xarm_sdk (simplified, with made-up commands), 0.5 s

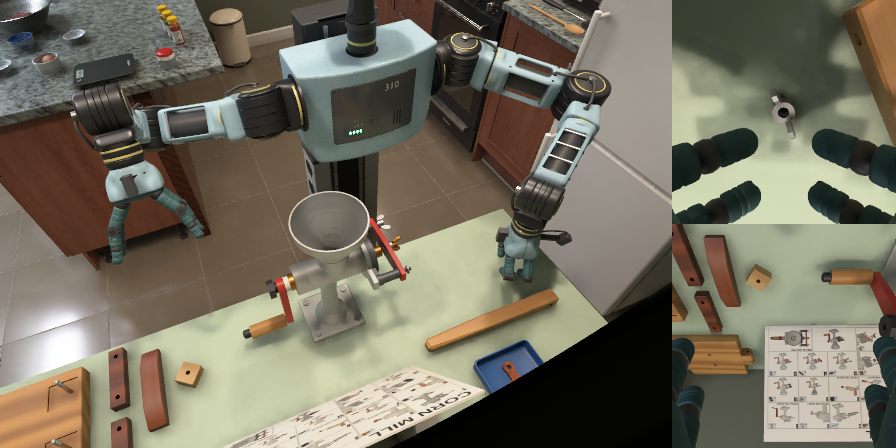R 300 -489 292, 50 0 -87, 0 100 0, 112, tips 19 -66 131, 19 66 131, -19 66 131, -19 -66 131. L 461 174 39, 0 0 -100, 86 -52 0, 28, tips 19 22 109, 19 -22 109, -19 -22 109, -19 23 109. Base. Camera 835 -348 832, -62 21 -76, 37 93 -5
right.set_servo_cartesian([300.0, -489.4, 292.1, -179.8, 29.9, -179.8])
right.set_gripper_position(850)
right.move_thumb(18.6, -65.9, 131.1)
right.move_index(18.6, 65.8, 131.2)
right.move_middle(-18.6, 65.8, 131.2)
right.move_ring(-18.6, -65.8, 131.2)
left.set_servo_cartesian([460.8, 174.4, 38.8, 179.9, 0.0, 58.8])
left.set_gripper_position(213)
left.move_thumb(18.6, 22.5, 109.0)
left.move_index(18.6, -21.7, 109.0)
left.move_middle(-18.6, -21.6, 108.8)
left.move_ring(-18.6, 22.5, 109.0)
base.move(0.0, 0.0, 0.0)

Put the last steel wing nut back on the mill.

right.set_servo_cartesian([300.2, -489.3, 292.0, -179.9, 29.9, -179.8])
right.move_thumb(18.6, -65.8, 131.2)
right.move_index(18.6, 65.7, 131.2)
right.move_middle(-18.6, 65.7, 131.2)
right.move_ring(-18.6, -65.7, 131.2)
left.set_servo_cartesian([460.6, 174.5, -3.3, 179.9, 0.0, 59.3])
left.set_gripper_position(215)
left.move_thumb(18.6, 22.8, 109.1)
left.move_index(18.6, -21.7, 109.1)
left.move_middle(-18.6, -21.8, 108.7)
left.move_ring(-18.6, 21.9, 109.8)
base.move(0.0, 0.1, 0.0)
